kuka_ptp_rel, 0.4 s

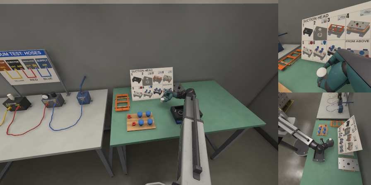R joints 26 85 186 59 -78 -26, 736 -114 946, -10 75 -66, 99 13 0, 9, tips 15 26 122, 15 67 123, 7 32 71, -8 28 65, -17 31 57. Torso joints 622. Base. Camera 39 162 1612, 77 -7 -63, -9 -100 0

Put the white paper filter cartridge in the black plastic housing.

PTP_REL {A1 6.23, A2 1.17, A3 -18.1, A4 -0.09, A5 -5.97, A6 -2.41}
GRIP(0.0)
